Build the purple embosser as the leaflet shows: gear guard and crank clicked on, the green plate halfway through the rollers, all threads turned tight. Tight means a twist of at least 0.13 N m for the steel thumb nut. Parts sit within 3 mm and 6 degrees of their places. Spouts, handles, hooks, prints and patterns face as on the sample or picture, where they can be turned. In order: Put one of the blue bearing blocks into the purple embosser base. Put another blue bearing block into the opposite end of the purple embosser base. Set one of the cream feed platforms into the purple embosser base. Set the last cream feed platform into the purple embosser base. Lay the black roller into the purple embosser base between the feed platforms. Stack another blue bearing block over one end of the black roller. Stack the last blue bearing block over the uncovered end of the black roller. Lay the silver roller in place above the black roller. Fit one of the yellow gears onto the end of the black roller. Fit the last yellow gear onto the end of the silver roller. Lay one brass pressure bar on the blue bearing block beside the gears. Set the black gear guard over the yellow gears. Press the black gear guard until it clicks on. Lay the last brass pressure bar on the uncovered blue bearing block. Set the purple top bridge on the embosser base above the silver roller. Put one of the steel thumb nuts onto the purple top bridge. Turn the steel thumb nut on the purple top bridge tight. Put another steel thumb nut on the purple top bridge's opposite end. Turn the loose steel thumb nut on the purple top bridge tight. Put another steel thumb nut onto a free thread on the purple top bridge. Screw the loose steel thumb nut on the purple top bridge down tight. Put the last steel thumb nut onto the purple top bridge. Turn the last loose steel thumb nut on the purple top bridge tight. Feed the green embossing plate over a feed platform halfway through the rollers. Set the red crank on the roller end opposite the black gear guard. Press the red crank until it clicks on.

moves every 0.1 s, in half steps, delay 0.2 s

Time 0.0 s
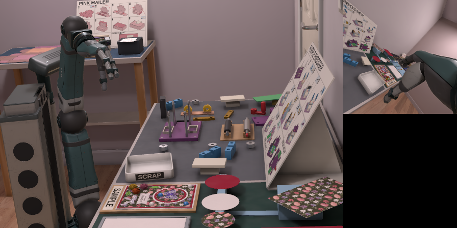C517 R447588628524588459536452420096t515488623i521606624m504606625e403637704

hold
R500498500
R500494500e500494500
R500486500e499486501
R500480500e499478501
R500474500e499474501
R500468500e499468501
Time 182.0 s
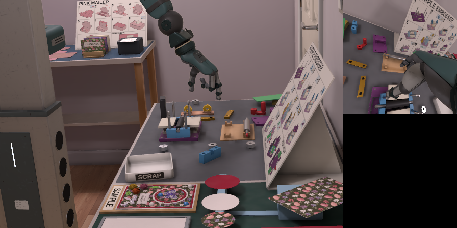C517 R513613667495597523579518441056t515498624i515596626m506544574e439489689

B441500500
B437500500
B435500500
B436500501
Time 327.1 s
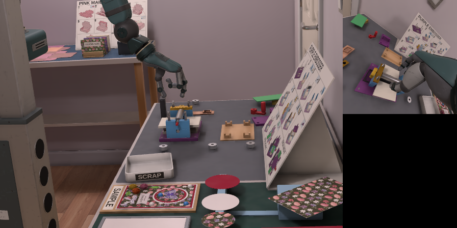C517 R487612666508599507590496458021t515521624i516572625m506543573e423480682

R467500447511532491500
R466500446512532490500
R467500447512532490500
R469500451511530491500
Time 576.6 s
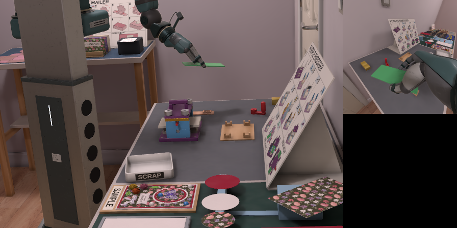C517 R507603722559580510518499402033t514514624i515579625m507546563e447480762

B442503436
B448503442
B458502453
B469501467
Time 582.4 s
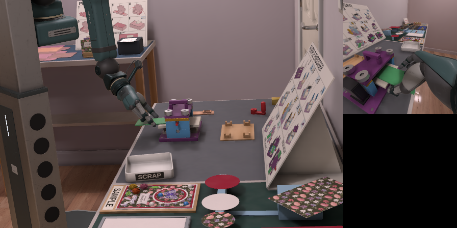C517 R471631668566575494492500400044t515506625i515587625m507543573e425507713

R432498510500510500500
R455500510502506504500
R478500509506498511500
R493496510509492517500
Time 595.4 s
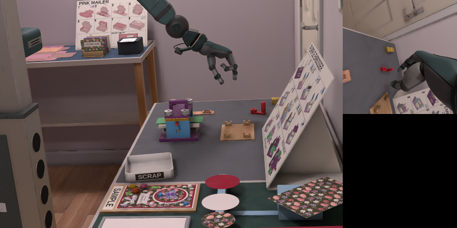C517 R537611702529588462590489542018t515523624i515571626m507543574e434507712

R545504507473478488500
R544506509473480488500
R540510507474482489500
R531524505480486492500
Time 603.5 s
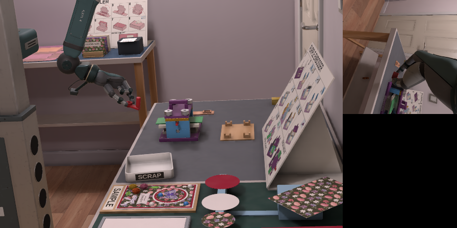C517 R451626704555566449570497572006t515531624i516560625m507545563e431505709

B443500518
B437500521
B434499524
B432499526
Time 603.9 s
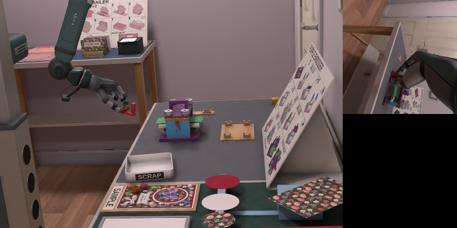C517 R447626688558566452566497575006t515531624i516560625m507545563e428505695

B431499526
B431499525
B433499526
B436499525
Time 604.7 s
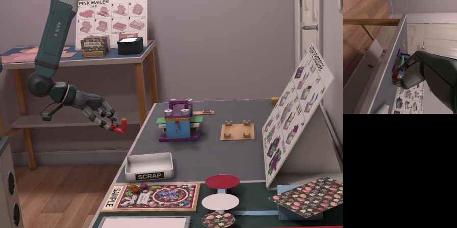C517 R442626644565566462554496584006t515531624i516560625m507545563e422505645

B469500511
B479500509
B488500506
Rt503516495 B495500502
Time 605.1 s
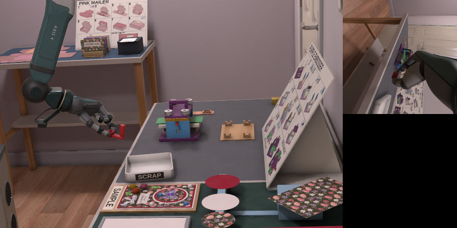C517 R442626633566566464551496586006t515531624i516560625m507545563e422505634

B493500499
B484500495
B473500490
B464501485
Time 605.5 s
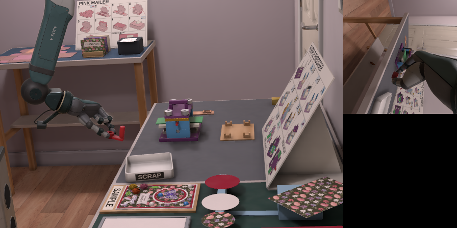C517 R442626631566566464551497586006t516531624i516560625m507545563e422505632

B456501482
B449501481
B444501479
R500500497 B439502476
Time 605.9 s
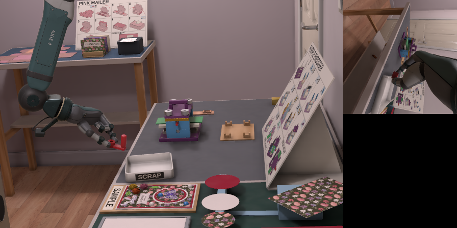C517 R445626610564566461554497584006t516531624i516560626m507545563e424505614

B434502475
B431502476
B430502476
B431502475
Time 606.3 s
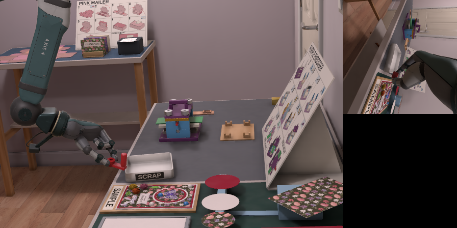C517 R448626570561566456561497579006t516531624i516560626m507545563e428505573

B433502476
B435501477
B440501479
B445501479
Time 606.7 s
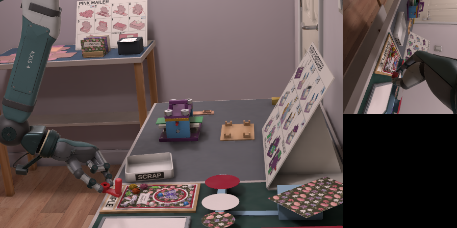C517 R447626533557566451567497574006t516531624i516560626m507545563e427505538

B452501481
R500500503 B459501485
B467501488
B476500492
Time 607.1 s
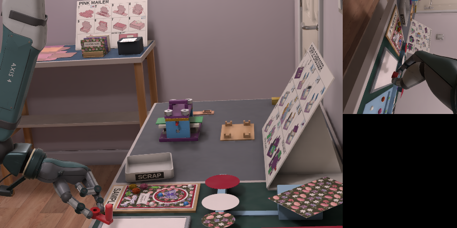C517 R445626506554566448571497570006t516531624i516560626m507545563e425505512

R499500501499500499500 B486500496
hold
Rt500516495
hold
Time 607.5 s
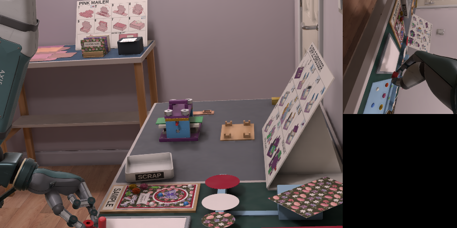C517 R444626498554566447572496569006t516531624i516560626m507545563e425506504

hold
R501500501
R505496515507500501500
R511492532513500504500
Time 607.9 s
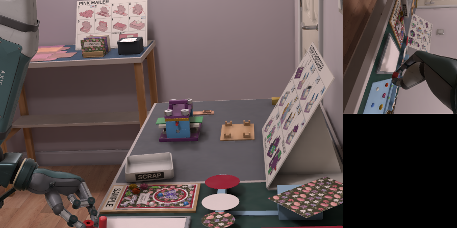C517 R444626498554566447572496569006t515531624i516561626m507545563e425506504

R518488556521498506500
R526486577529500508500
R531484590534500510500
R531482595536502512500
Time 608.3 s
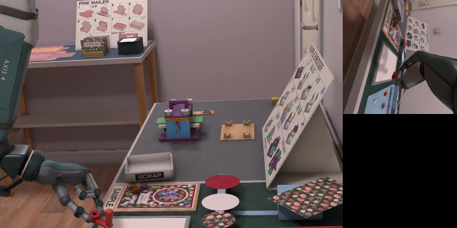C517 R447625507552573456572490569006t515531624i516561626m507545563e423502508

R531480598536504515500
R532482600534506516500
R534482601533506518500
R534482601533508518500
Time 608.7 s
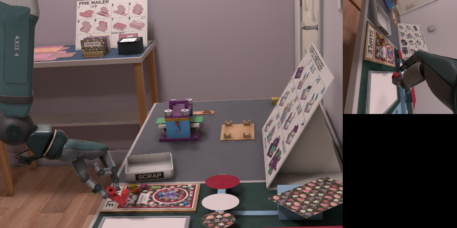C517 R454621528543587476575480563006t515531624i516561626m507545563e417492520

R532482600533510518500
R532482600532512519500
R534482598529512519500t503516495
R534484598527514520500
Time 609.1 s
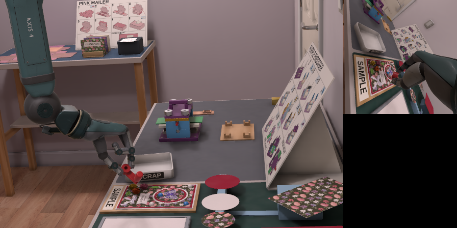C517 R462618552528596498583477550006t515531624i516561626m507545563e410486530

R532484600527514520500
R532484600527516520500
R532484597526518522500
R531484595525518523500
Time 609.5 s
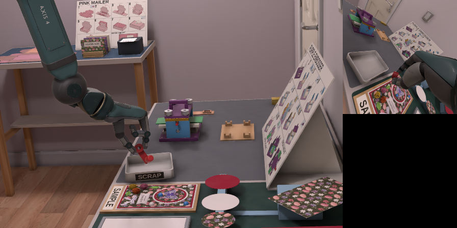C517 R468615572515598513590481538006t516531624i516561626m507545563e408486535

R532484597523518522500
R532486597523520522500
R531486595523522522500
R532486594522522521500
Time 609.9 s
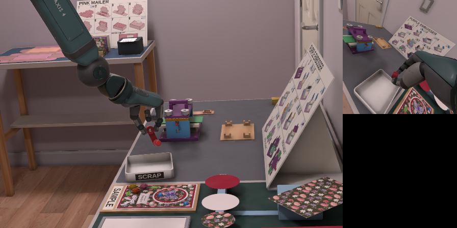C517 R475612593502596529597491522006t516531624i516561626m507545563e406490542

R532486594520522522500
R532486594520522522500
R532486594519524521500
R529490591519524521500
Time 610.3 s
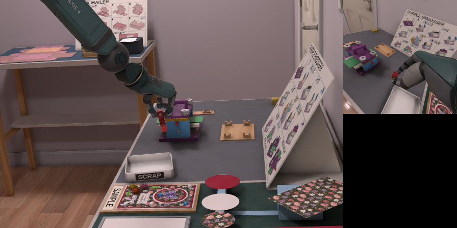C517 R482608617491588546600508503006t516531624i516561626m507545563e407500550

R528496581515522519500
R523508569513518515500
R517530543510512510500
R509552525506508506500
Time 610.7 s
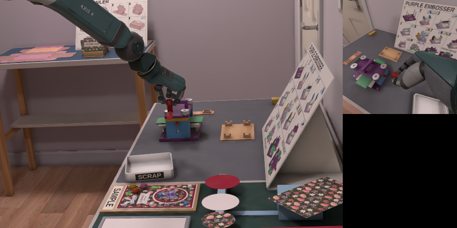C517 R488607635487581558597523489006t516531624i516561626m507545563e408514557

R505574510
R503586503
R501570499t501515495
R501546499
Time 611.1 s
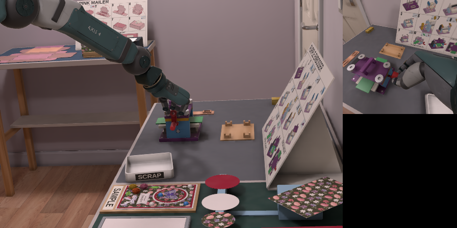C517 R489620638487579560596526486006t516531624i516561626m507545563e409526559

R501520499
hold
R500498500
hold
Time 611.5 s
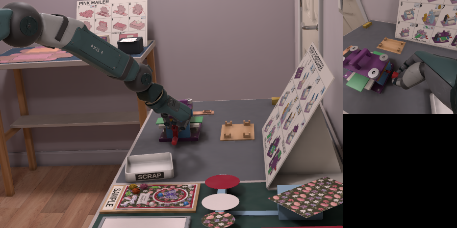C517 R489628638487579560596526487006t516531624i516561626m507545563e410536559

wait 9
Re503498500
R500498500
hold
hold
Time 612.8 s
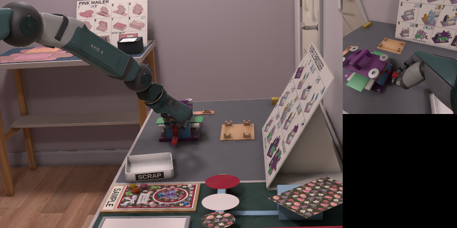C517 R489628638487579560596526487006t516531624i516561626m507545563e410536559

hold
hold
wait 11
R500486500
R500468500
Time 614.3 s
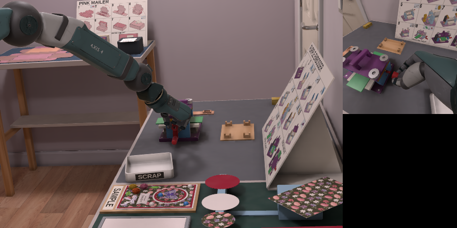C517 R489628638487579560596526487006t516531624i516561626m507545563e410536559

R500442500
R500424500
R500416500
R499420499
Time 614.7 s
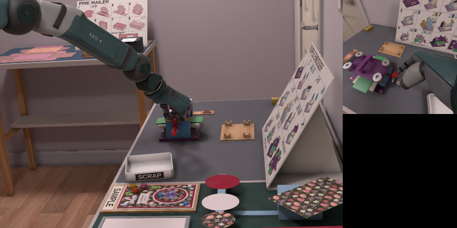C517 R489619638487579560596526487006t516531624i516561626m507545563e409529559

R498438496499500501500
R497460486496500502500
R496482466493498504500
R494494448487498507500
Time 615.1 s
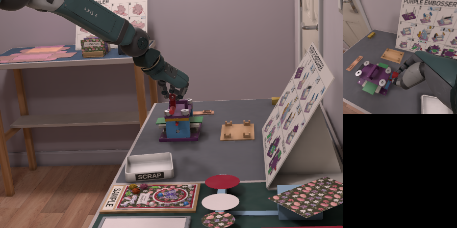C517 R489604637487579560596526486006t516531624i516561626m507545563e408516558

R491502434485498510500
R491504428485500510500
R494504442489500509500
R498502462492500506500
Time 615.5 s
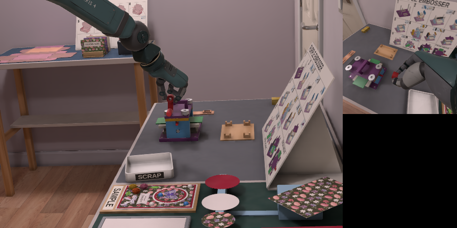C517 R487603625482583552594530485006t516531624i516561626m507545563e408508554

R498502482
hold
hold
R500498500
